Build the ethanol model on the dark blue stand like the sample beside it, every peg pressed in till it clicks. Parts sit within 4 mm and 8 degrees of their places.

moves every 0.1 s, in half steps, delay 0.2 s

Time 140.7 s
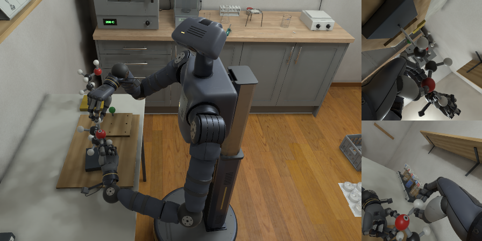C541 R425683462477583449465444425021t515527624i524562625m506563626r490543556l478542551e453715557 L426709457484417554519444420017t515469624i523437625m507436625r490460566l478461559e517736391

hold
R501502499501500501500 Lt501500500
R503504497503500503500
R503504497
R501506499 Lm500504499
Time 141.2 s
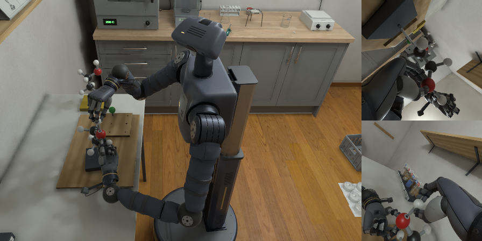C541 R425683462477583449465444425021t515527624i524562625m506563626r490543556l478542551e453716558 L425709457484417554519444420017t515469624i523437625m506437625r490460566l478461559e517736391

R500508500
R500508500
R501508501
R501510501
hold
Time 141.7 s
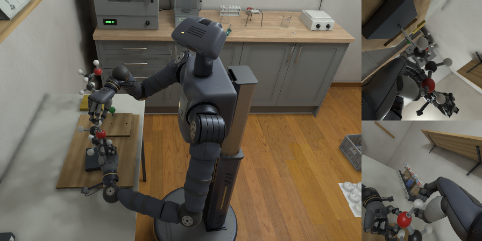C541 R425685462476583449465444425021t515527624i524562625m506563626r490543556l478542551e454717558 L426709457484417554519444420017t515469624i523437625m506437625r490460566l478461559e517736391

Lt500499500
hold
Lm500505499
Rt501516496i498492498m500493497r499500501
R503504500t502528490i497486495m500487494l501500501
R503508500t504540481i496479491m499481490r500500501 L501494501
R501512501 L500490500
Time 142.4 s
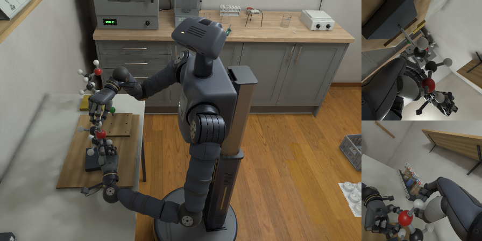C541 R425686462476583449465444425021t515527624i524563626m506563626r490543556l478542551e455718559 L426709457484417554519444420017t515469625i523437625m506437626r490460566l478461559e517736391

R501518501t505540481i497477491m499479490r500500499 L500486500t500499499m500505498
R502524504t505538482i498476490l500500499 L499482501
R502530504i497475490m500477489 L499478501
R504532504i495477491m498478489 L499476501t500499500m500504499
R504534504t503533485i493479492m496478490 L497476503503500503500t500494499i500502499r500500499l501499499
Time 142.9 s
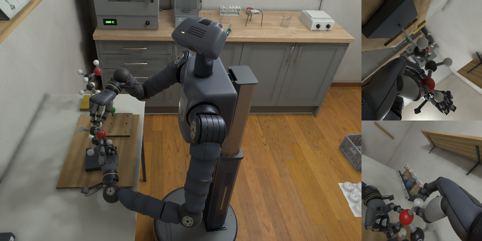C541 R425687462475582448466442426018t516531623i527563626m508565626r490543556l478541551e457719560 L426709457484418555519443420017t515468624i523437625m507435625r490460566l478461559e517736391

R503534503506498497500t503531486 Lr500500498
R503530503 Lr500500497l500499498
R499522501t505531485i495475491m501475489 L497484506t500497499
R497512500t506533484i496474490m502474489 L497490506l500500499
R497506500t505534483 L497496506
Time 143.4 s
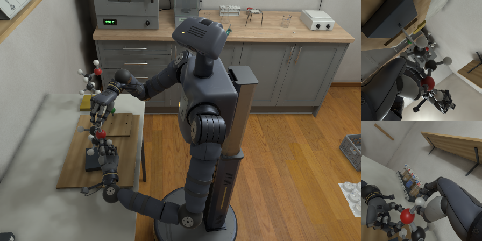C541 R426688463475581447467441426018t514534623i524567626m505568626r490543556l478541551e458720561 L426708457484418555519442420016t515465623i524435625m507432625r490460564l478460557e517735390

R501500499 L497500506
R504498498t502534484i494477492m493476490 L499500504
R504496498t502532486i494480493m493478491
R504496501t502530487i495483494m493480492 L499500501
Rt502527489i495485494m495483493
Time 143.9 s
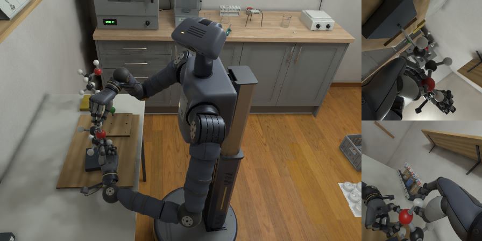C541 R425687462476583449465444425019t516530624i527563626m511566626r490543556l478541551e456718560 L426709457485417554519444420014t515465623i524438624m506435625r490460563l479460557e517736391

Rt503523491i497487495m498485494
Rt504521492i497488496m500486494
Rt504523492m501487495 Lr500499499
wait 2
Ll500500499
Rt503520493i498490497m499488496
Rt501509498i499496499m500495499 Lt501500500i500499501m500502499l501500500
Rt500499500i500501500m500501500 L501498501t500506501i500495501m500499500r500500502l501500502
Rt500498500i500502500m500502500 Lt500511501i500492501m500496500r500501503l500500502
Rt500497500i500503500m500503500 Lt500511501m500495500r500501503
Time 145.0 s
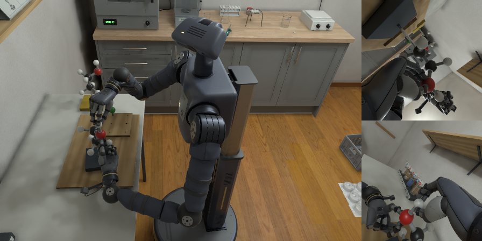C541 R426687462476583449466444425019t515530624i525563626m507566627r490543556l478541551e456718560 L426709457485417554519444419013t515465623i523439624m506435625r490459562l478460556e517736392

Rt500496500i500503500m500503500 Lt500508500l500500502
Rt500490500i499511499m500508499r500500503l500500502 Lt500503500r500500501
Rm500508498r500499504l500499503 Li500499500
Rr500498507l501498506
Ri500502500m500502499l500499503
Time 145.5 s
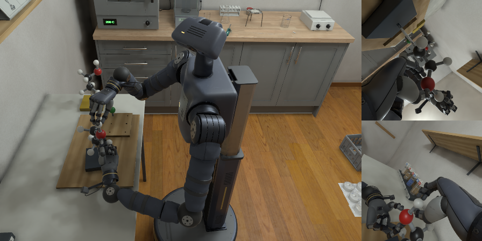C541 R426687463476583449466444425030t515524624i525569626m507571627r490543556l478541551e456718560 L426709457485417554519444419031t515476624i524431625m506430625r490460566l479460559e517736391

Rr500501503 L500502500
R503490506r500500502l500500502 L501512493
R506476514r500500502 L505522486
R511454521 L518522474507500493500
R512430522r500500501l501500502 L537512466516500482500
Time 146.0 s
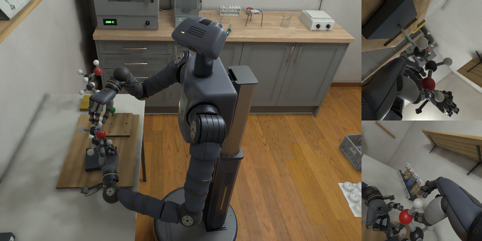C541 R426686463476583449466444425043t515518624i524576625m507576625r490542563l478540556e455717560 L426710457485417554519444419031t515477624i524430625m506430625r490460566l479460560e517736392

R511408515r500499501 L552494463527502473500
R506392505 L560480463532502467500
R503394500l500499501 L565472461535504464500
R500406500 L566470463535504464500
R500428500 L565468464535504464500
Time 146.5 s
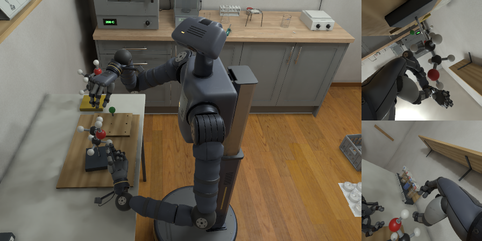C541 R428663467476583449466444425043t515518624i524576625m507576625r490540566l479540559e441699556 L437710447466413536508459409031t515477624i524430625m506430625r490460566l479460560e537735389

R501452501 L565468464535502464500
R501476501 L559470467532502467500
R500490500 L551474473528502472500
L537480480522502479500
L526486486515502487500
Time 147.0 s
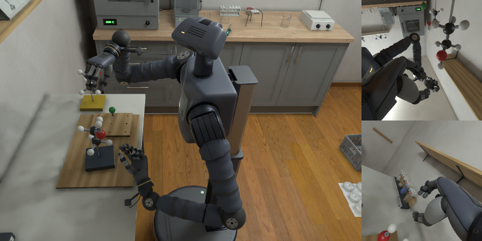C541 R428648467476583449466444425043t515518624i524576625m507576625r490540566l478539560e436689553 L453702436439422511496489401031t515477624i524430625m506430625r490460566l479460560e562726386

L512494492508500494500
hold
L500500500
L500500500500500500500
hold
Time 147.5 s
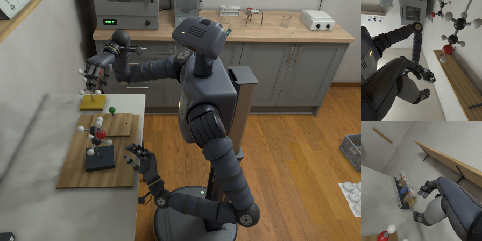C541 R428648467476583449466444425043t515518624i524576625m507576625r490540566l478539560e436689553 L458700433432427504495499400031t515477624i524430625m506430625r490460566l479460560e567724387

hold
hold
hold
hold
hold
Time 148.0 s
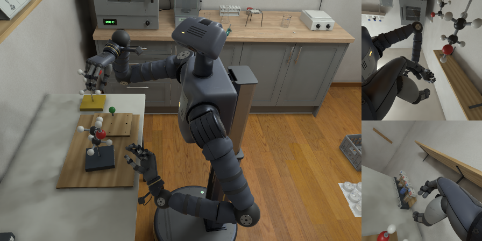C541 R428648467476583449466444425043t515518624i524576625m507576625r490540566l478539560e436689553 L458700433432427504495499400031t515477624i524430625m506430625r490460566l479460560e567724387

hold
hold
hold
hold
hold
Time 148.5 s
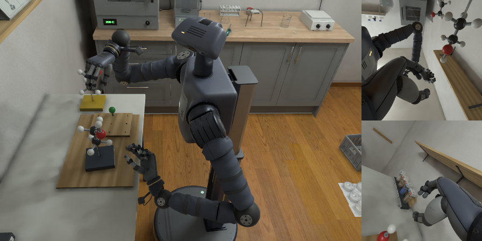C541 R428648467476583449466444425043t515518624i524576625m507576625r490540566l478539560e436689553 L458700433432427504495499400031t515477624i524430625m506430625r490460566l479460560e567724387

done
